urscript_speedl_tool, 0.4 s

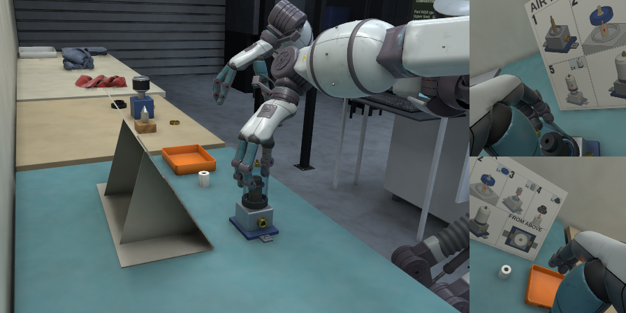R 37 262 1209, 0 100 0, -99 0 -15, 119, tips 21 -14 152, 30 130 154, 6 130 155. L 61 361 880, 1 100 -1, 55 0 83, 60, tips 22 -18 153, 34 -98 155, 9 -98 155. Camera 1293, 1 34 94, 100 -4 0

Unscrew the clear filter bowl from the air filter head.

speedl(in_tool([0.000, 0.000, 0.000, 0.00, 0.00, 0.00]), a=5) # right
rq_move(0) # right
set_thumb([0.000, 0.000, 0.000]) # right
set_index([0.000, 0.000, 0.000]) # right
set_middle([0.000, 0.000, 0.000]) # right
speedl(in_tool([-0.002, 0.001, 0.001, 0.00, 0.00, 1.82]), a=5) # left
rq_move(127) # left
set_thumb([0.000, 0.000, 0.000]) # left
set_index([0.000, 0.000, 0.000]) # left
set_middle([0.000, 0.000, 0.000]) # left
